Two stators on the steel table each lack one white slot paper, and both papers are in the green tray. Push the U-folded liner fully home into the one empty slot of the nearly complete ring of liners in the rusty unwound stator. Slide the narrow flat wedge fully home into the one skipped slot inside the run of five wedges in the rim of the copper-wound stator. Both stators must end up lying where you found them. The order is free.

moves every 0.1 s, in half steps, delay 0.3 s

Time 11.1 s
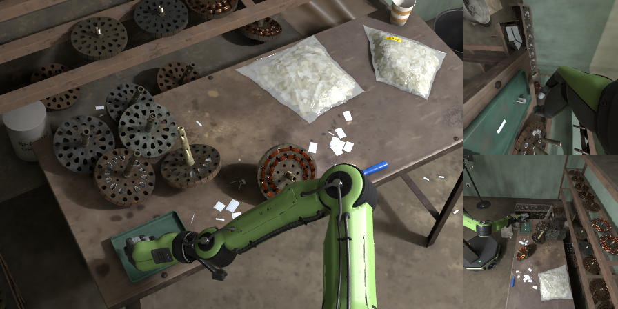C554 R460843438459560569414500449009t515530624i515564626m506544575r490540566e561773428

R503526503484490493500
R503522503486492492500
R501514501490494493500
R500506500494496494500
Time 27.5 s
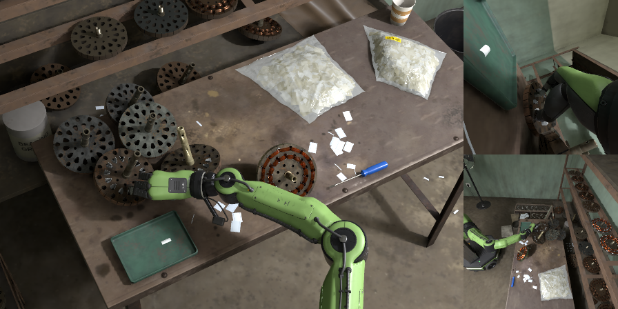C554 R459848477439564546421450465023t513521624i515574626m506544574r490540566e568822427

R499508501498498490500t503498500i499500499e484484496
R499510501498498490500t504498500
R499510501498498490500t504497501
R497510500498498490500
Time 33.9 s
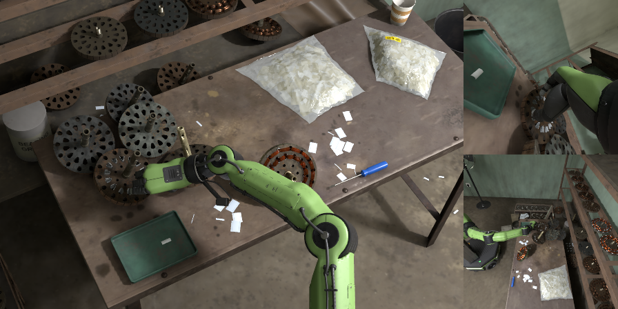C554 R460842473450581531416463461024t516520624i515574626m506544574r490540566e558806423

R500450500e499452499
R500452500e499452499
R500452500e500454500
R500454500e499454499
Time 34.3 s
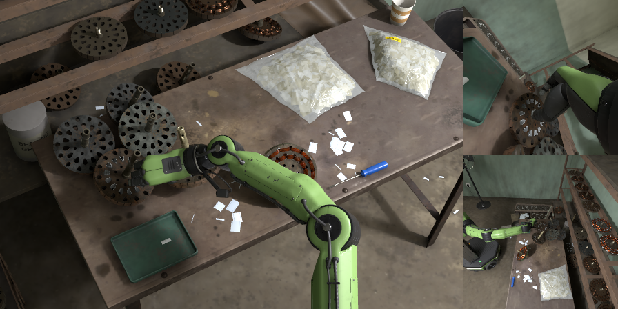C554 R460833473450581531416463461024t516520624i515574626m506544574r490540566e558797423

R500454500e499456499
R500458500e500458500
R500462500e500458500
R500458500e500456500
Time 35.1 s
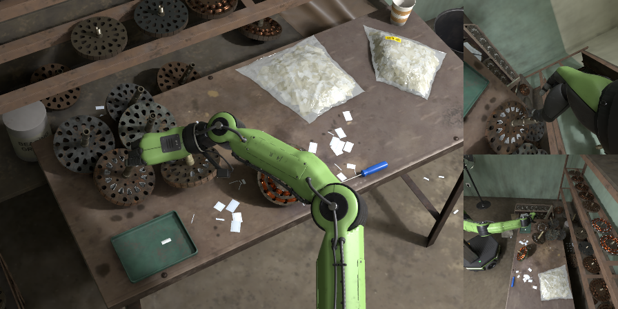C554 R460814473450581531416463461024t516520624i515574626m506544574r490540566e558778423

R500456500e500456500
R500456500e500456500
R500456500e500456500
R500458500e500456500
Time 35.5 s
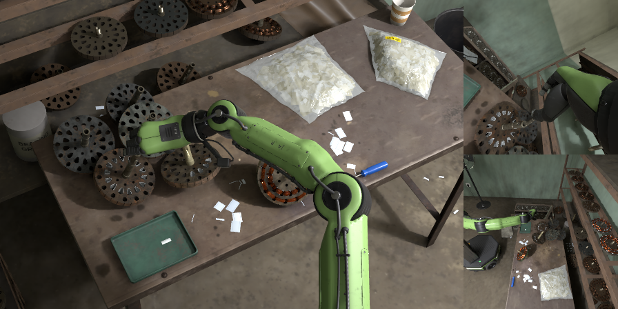C554 R460804473450581531416463461024t516520624i515574626m506544574r490540566e558769423

R499456499e500456500
R499456499e499456499
R500456500e499456499
R500456500e500456500
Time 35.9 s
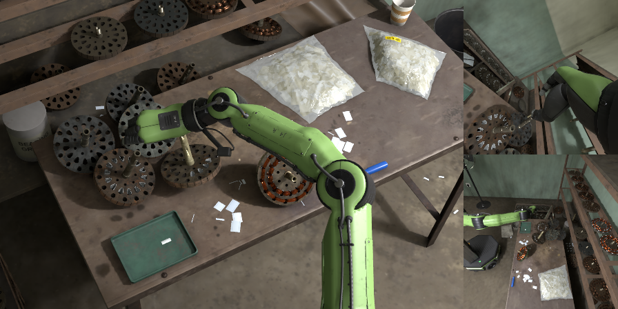C554 R460795473450581531416463461024t516520624i515574626m506544574r490540566e558760423

R500456500e500456500
R500460500e500458500
R500468500e501462501
R500480500e501472501
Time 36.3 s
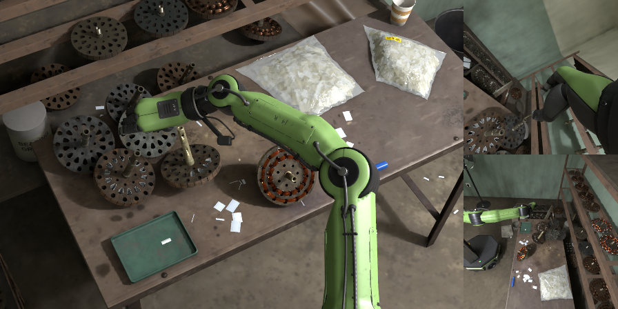C554 R460786473450581531416463461024t516520624i515574626m506544574r490540566e558750423

R499490499
hold
hold
R500496500
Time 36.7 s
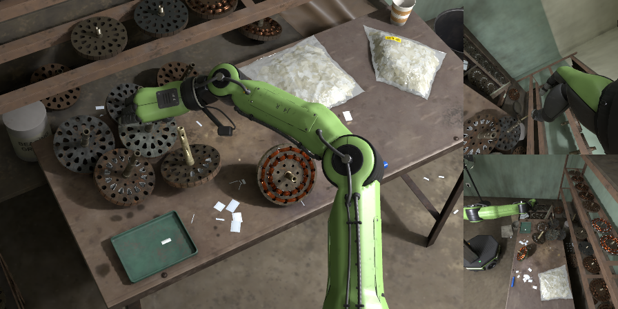C554 R460779473450581531416463461024t516520624i515574626m506544574r490540566e558743423

hold
hold
Rt499499501i500501500
Rt499492502i500509501
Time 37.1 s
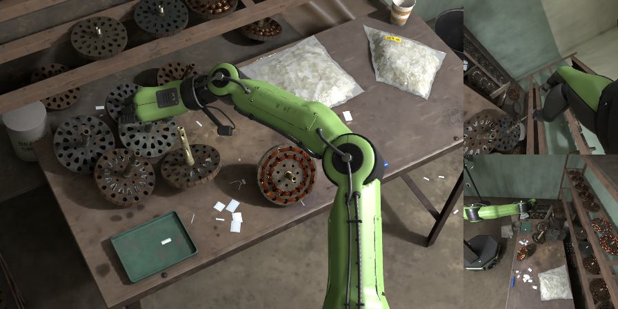C554 R460779473450581531416463461024t516520624i515574626m506544574r490540566e558743423

Rt500481502i500520501
Rt500474499i500525498
Rt501477497i501520497
Rt500487497
hold
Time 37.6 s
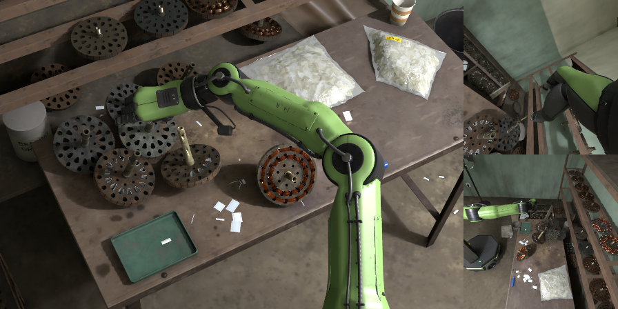C554 R460779473450581531416462461039t515511626i515585627m506544574r490540566e558742423

hold
Ri500501500
R499506499t500507501i500487501
R498518496500498497500t500511501i500489501
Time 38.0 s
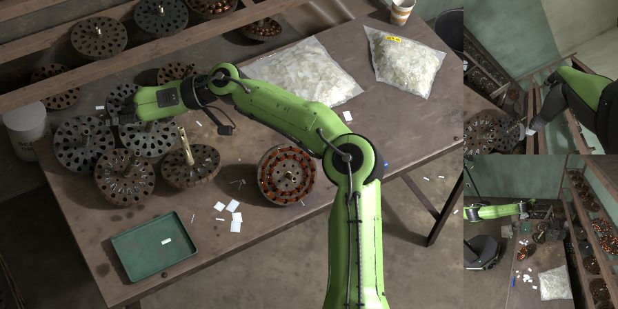C554 R460779473450581531416462461071t515488623i516605624m506544574r490540566e558742423

R498538493501496496500t500513501i500489501
R498556490503496494500t500511497i499489490
R498568487503496494500t500511490i500487485
R500570486503496491500t501512483i501489484
R501568484504496493500t501509486i502491491
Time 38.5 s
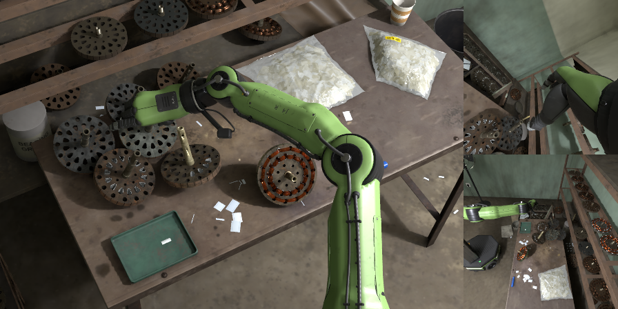C554 R460783472450581531416464460054t515499625i516593625m506544574r490540566e558744424

R502570483504496493500t500511492i501490497
R505570480503494494500t500511497i501489499
R505568480503496494500t501509499i500495500
R507568479504496493500t501503500i500499500
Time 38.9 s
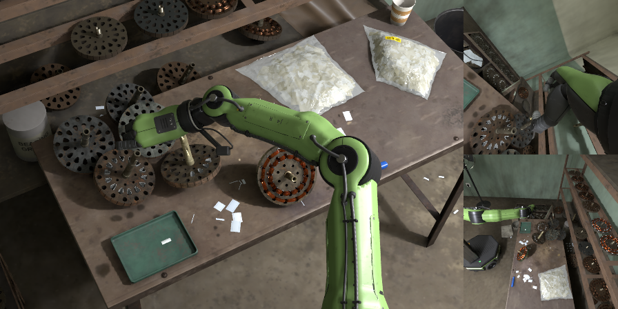C554 R460797469454583531416469456030t516515609i516576608m506544574r490540566e558748425

R508568477504496493500t500497499i500500499m500500499r500500499
R511568477504496493500i500498500m500500501r500500501
R512568476504496493500t500503499m500500501r500500501
R512566476504498493500t500504500
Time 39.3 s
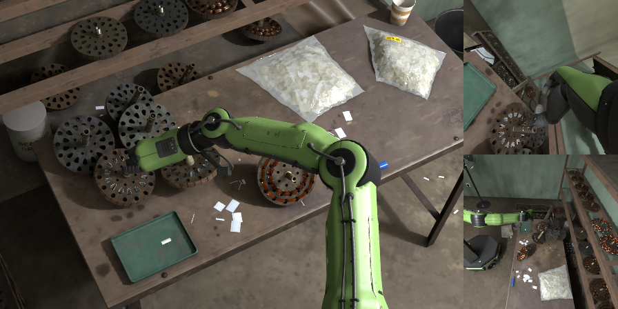C554 R461812465456584532416474453015t517525607i517568608m506544574r490540566e559753427

R512566473504498493500
R515564473506498494500t500499500i500498499r500500499
R516564471506498494500t501500500m500500498r500500498
R518564470507500493500t500499500i500499500m500500499r500500499
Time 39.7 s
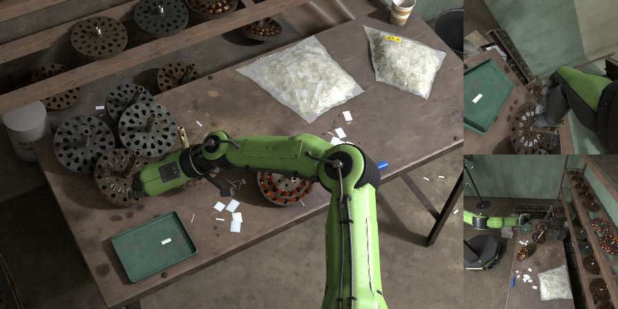C554 R464827460460585533416480450014t517526606i517566608m506544574r490540567e559758428

R519562468510502493500t500501500i500499500m500500499r500500499
R519558471511504494500t500503500i500501500m500500501r500500501
R518548476511504494500t500501500i500499500m500500501r500500501
R514536480511506494500t500502500i500501500
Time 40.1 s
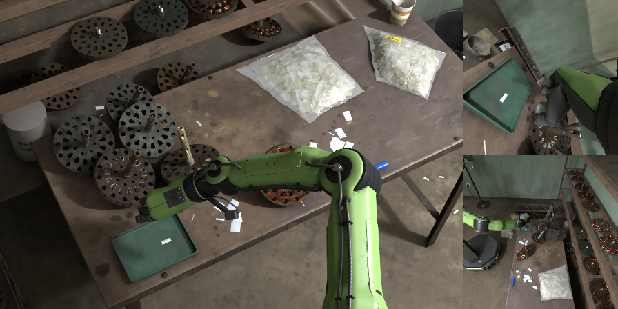C554 R467840455463586537415486448014t517526606i518565607m506544573r490540565e561762429

R510522487510506496500
R506512494507506498500
R503504497
hold
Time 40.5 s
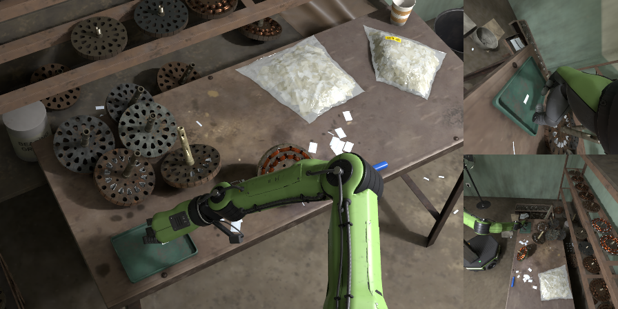C554 R471851450468584545413494451012t517528606i518565607m506544574r490540566e562766429

hold
hold
hold
hold
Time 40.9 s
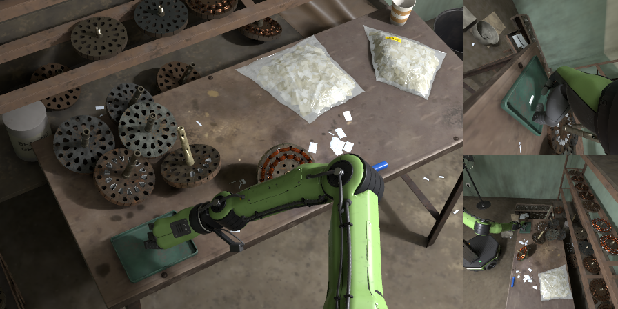C554 R472852449470582548412496453011t517529606i518566607m506544574r490540566e563767429

R500500500
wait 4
R500508500e500508500
R500520500e500518500
R500526500e497526500
R497518500e497518500
R499506499
hold
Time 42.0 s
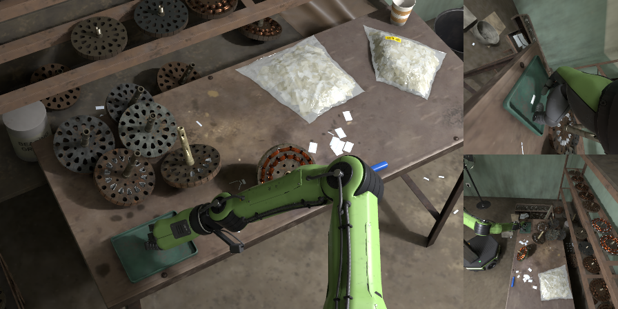C554 R472854449470582548412496453011t517529606i518566607m506544574r490540566e563769429

hold
hold
R500500500500502497500
R500500500498504496500
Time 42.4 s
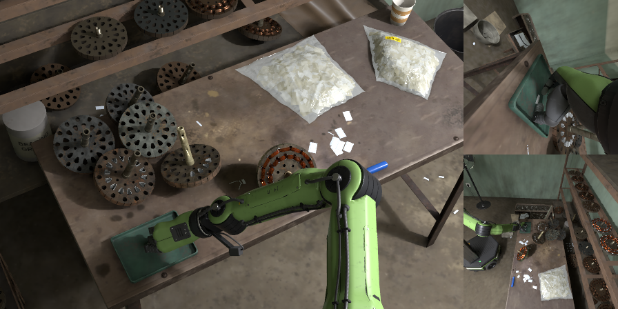C554 R472857449470582548412496453011t517529606i518566607m506544574r490540566e563771429

R500502500494504494500
R500502500494504494500
R499504501494504494500
hold
R500502500499502499500
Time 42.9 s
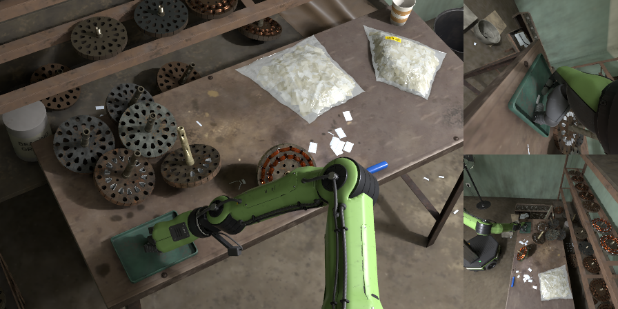C554 R472857449473584547411497454011t517529606i518566607m506544574r490540566e560769429

Ri500500501
hold
Rt501499501
hold
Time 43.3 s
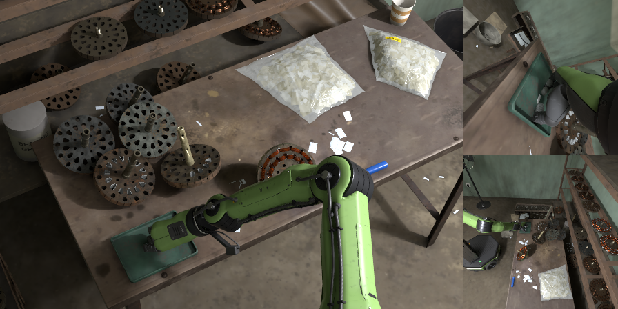C554 R472857449476586546410498456011t517529606i518565607m506544574r490540566e558767429

hold
hold
R500504500i499501501
hold
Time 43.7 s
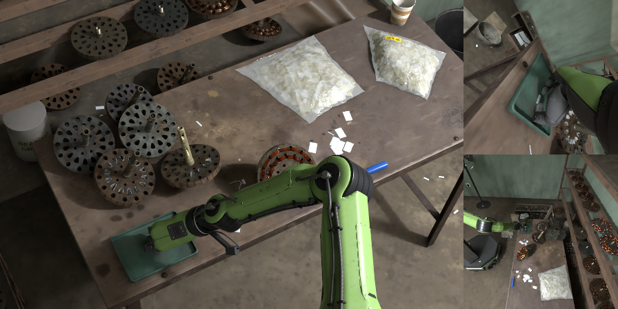C554 R472857449476586546410498457011t517528606i518565607m506544574r490540566e558767429

hold
R503504500
Ri499502502
Rt501503500i500498501
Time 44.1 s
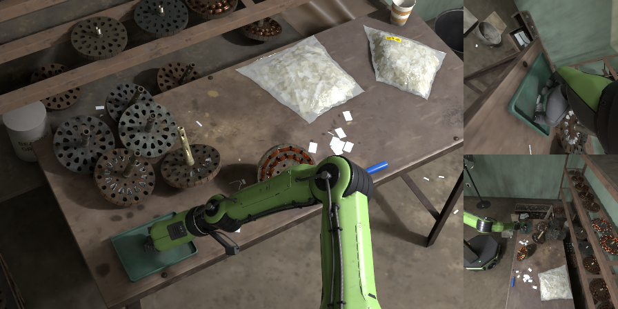C554 R472857449476586546410498457011t517528606i518565607m506544574r490540566e558767429

Rt500505500i500496501
Ri500495500
Ri501495500
Rt500499500i500499500
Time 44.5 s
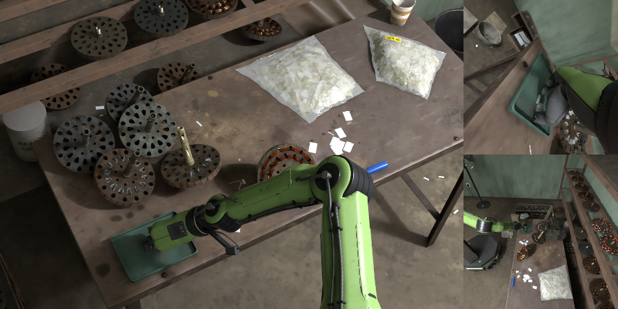C554 R472857449476586546410498457011t517529606i517565608m506544574r490540566e558767429

Rt501501499i501497499m500500498r500500498
Rt501501498m500500497r500500497
Rt501502499i501497499m500500497r500500497
Rm500500497r500500497
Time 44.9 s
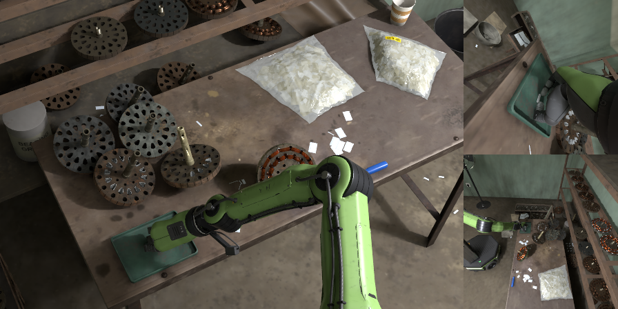C554 R472857449476586546410498457007t517531607i518563608m506544574r490540566e558767429

hold
Rm500500497r500501497
hold
R503496500e500492500
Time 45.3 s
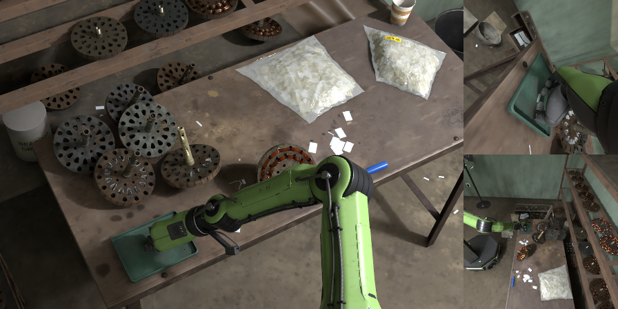C554 R472857449476586546410498457007t517531606i518563607m506544570r490540562e558767429

R501482501e500480500
R501470501i500497499m500500499e500470500
R501472499e500474500
Rm500501500
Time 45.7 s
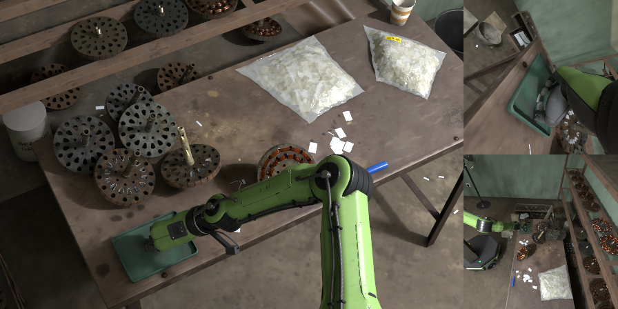C554 R472857449476586545410498457007t518531606i518563608m506544567r490541560e558767429

Rm500500501r500500501
hold
hold
hold
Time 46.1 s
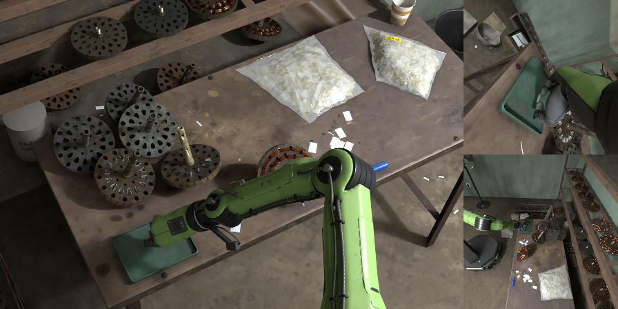C554 R472852449476586546410498457007t518531606i518563608m506544567r490541560e558762429

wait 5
R497492500494494500500
R494486500492486500500
R499484501489478497500
R504484501489470495500
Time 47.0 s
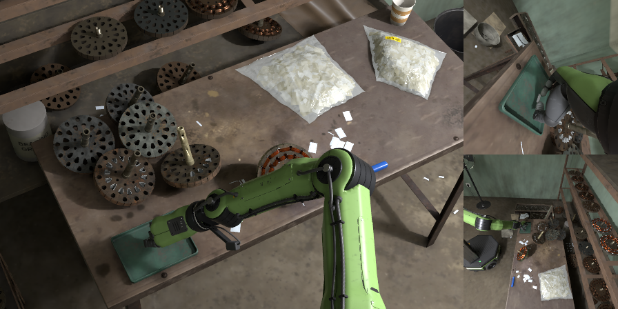C554 R472852449476586546410498457007t518531606i518563608m506544568r490541560e558762429

R511488500493464493500
R517490497496462493500
R521494495497462494500
R523496497500464494500
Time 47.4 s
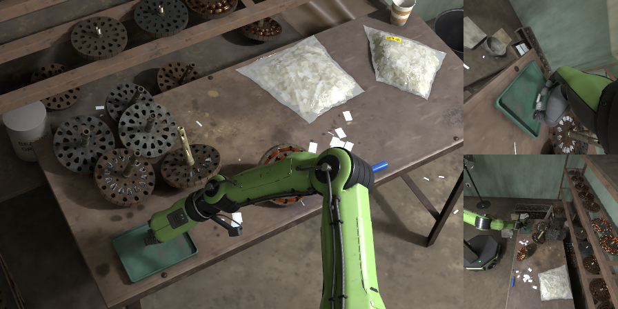C554 R472850449472589535417496444007t518531606i518562608m506544568r490541560e557760429

R524496495500464494500
R524496492500462494500
R524496492501462496500
R524496492500462497500
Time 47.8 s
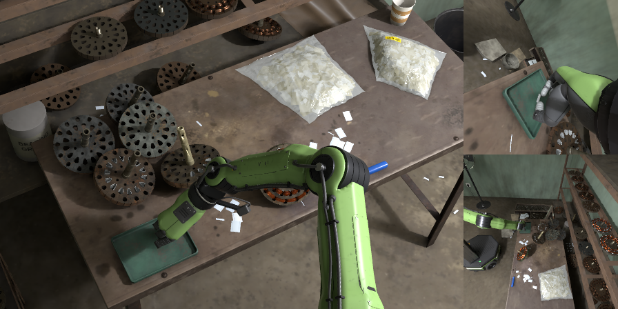C554 R476848448467591525436498423007t518531606i518562608m506544568r490541560e554759428

R527496492500464497500
R527496492499464499500
R525496491500462500500
R524496490500462500500
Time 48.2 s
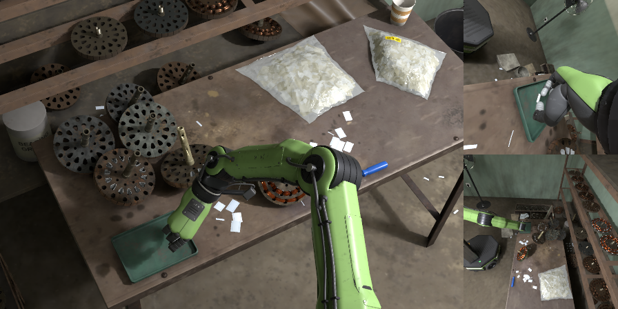C554 R481847446464592516459500409007t518531606i518563608m506544568r490541560e551758428

R525498488497462500500
R525496488496462502500
R524496490496464504500
R524498490496464504500
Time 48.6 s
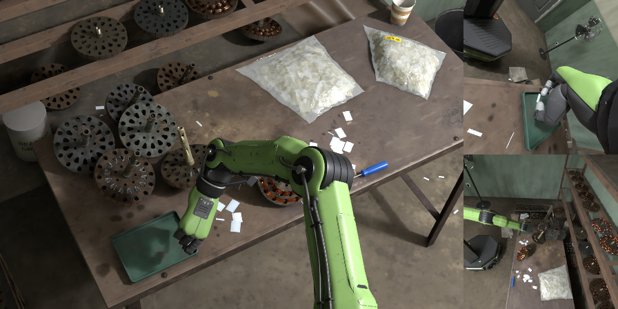C554 R486847444461592505485499401007t518531606i518563608m506544568r490541560e547758428

R524500487496464504500
R524502487494464506500
R522506485494464506500
R519512485494466506500
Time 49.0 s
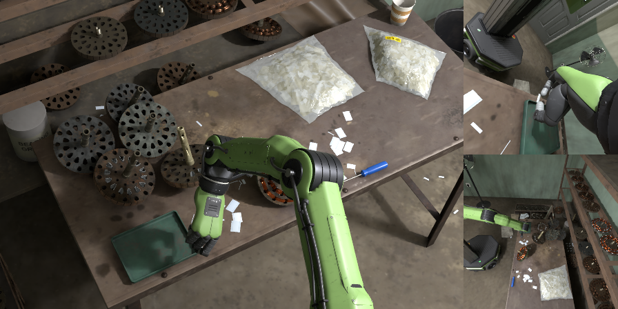C554 R491846441459591491512496401007t518531606i518563608m506544568r490541560e542759427

R515520490499476504500
R510524493500484503500
R504516496501492501500
R501506499
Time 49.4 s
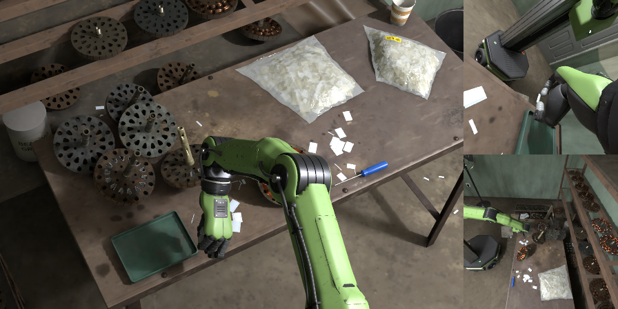C554 R496847438459588477537493408007t518531606i518563608m506544568r490541560e537761427

hold
hold
R500504500
R500516500e500516500
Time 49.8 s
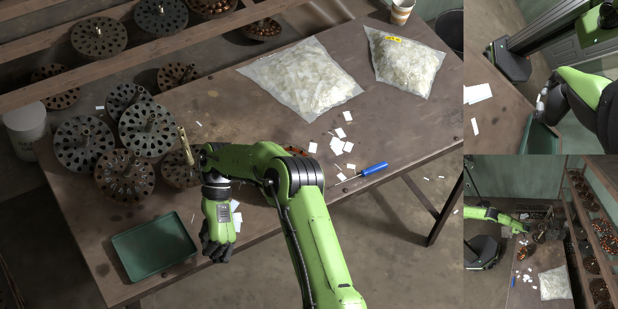C554 R497850437459588474544494411007t518531606i518563608m506544568r490541560e535762427

R500530500e500532500
R499536501e500538500
R497526500e500526500
hold
hold
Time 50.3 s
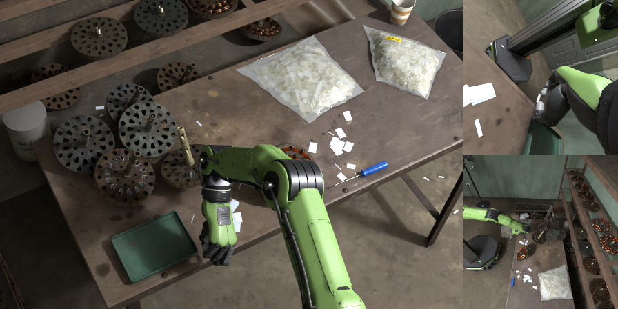C554 R497854437460588474544494411007t518531606i518563608m506544568r490541560e535766427

R500500500
hold
hold
hold
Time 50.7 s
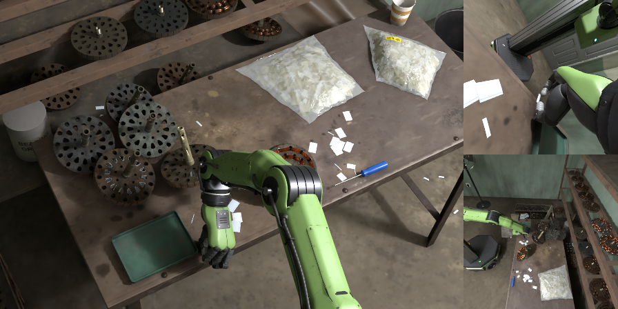C554 R497857437459588474544494410007t518531606i518563608m506544568r490541560e535769427

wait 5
R500506500
R500510500
R500508500
hold
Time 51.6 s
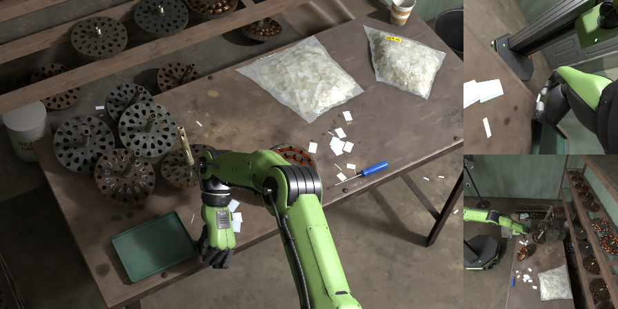C554 R497857437459588474544494410007t518531606i518563608m506544568r490541560e535769427

Rt499501499
R500502500
hold
hold
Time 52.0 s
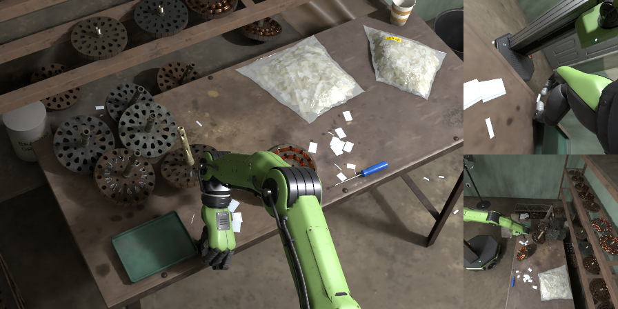C554 R497859437459588475544495410007t518531606i518563608m506544568r490541560e535770427

hold
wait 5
R500500497
hold
hold
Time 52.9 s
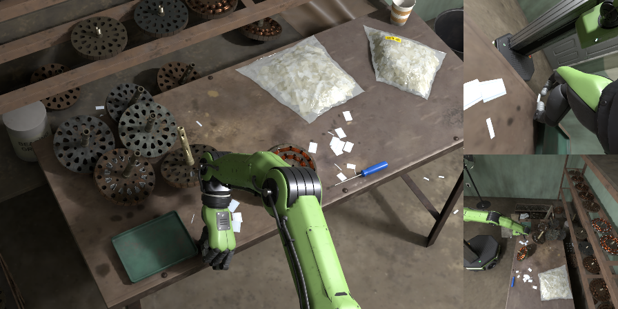C554 R497859437459588475544495410007t517531606i518563608m506544568r490541560e535770427

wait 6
Ri500498499
Rt500501500i500499500
Rt500498500i500501500
Ri500502500
Rt500498500
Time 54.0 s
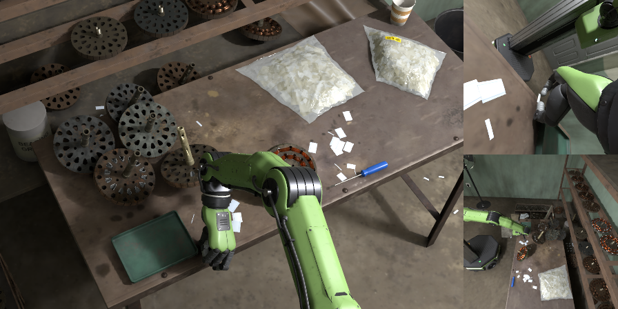C554 R497859436459588474544494410007t517531606i518563608m506544568r490541560e535770427

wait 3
R500498500
R500490500e503490500
R500474500m500500501r500500501e503476500
R500460500m500500504r500499503e501462501
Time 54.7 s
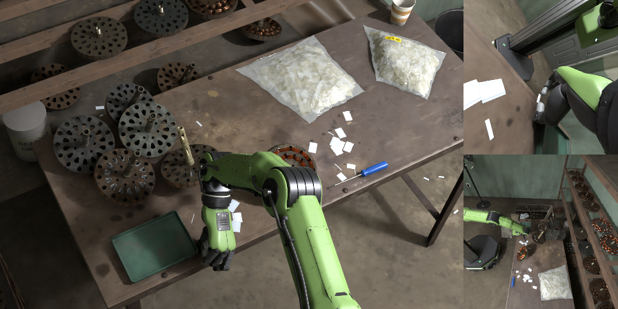C554 R497859436459588474544494410010t517529606i518565608m506544568r490541560e535770427

R501450499t501500501m500500505r500499504e503456500
R501444499m500500504r500499504e503452500
R501446499m500500503e503452500
R501450499e501454501
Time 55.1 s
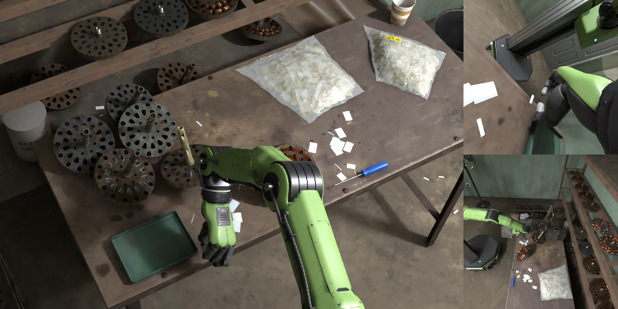C554 R497853437459588474544494410010t517529606i518565608m506544570r490541563e535766427

R501450499e501454501
R501454499e500454500
R501454499e500454500
R501452499e501454501
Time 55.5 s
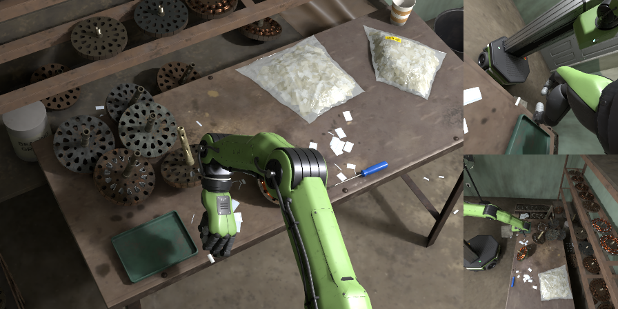C554 R497842437459587473544493411010t517529607i518565608m506543574r490540566e535756427

R501450499e501454501
R500452497e501454501
R501460499e500456500
R501472499e500464500
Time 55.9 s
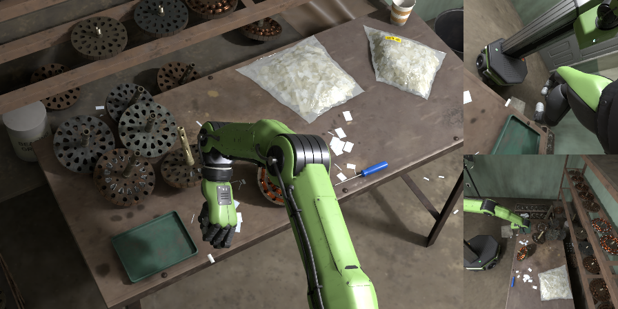C554 R497832437459587473544493411010t517529607i518565608m506543574r490540566e535746427

hold
hold
hold
hold
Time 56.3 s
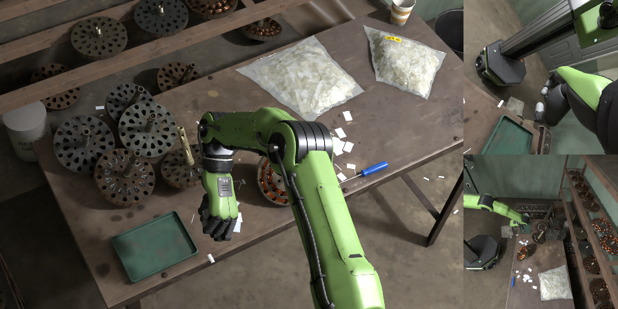C554 R497824436459588474544494410010t517529607i518565608m506543574r490540566e535737427

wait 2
Rt500498503i499504505
Rt500488513i497515514
Rt500475517i497530516
Rt499466512i499532509
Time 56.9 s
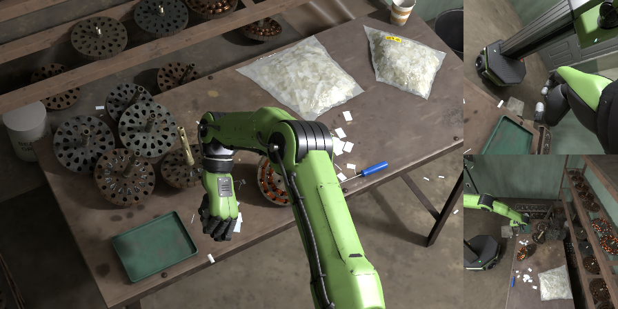C554 R497825437459588474544494410010t517529607i518565608m506543574r490540566e535736427

Rt500473504i501519502
Rt498485499i501510498
Rt498494499
hold
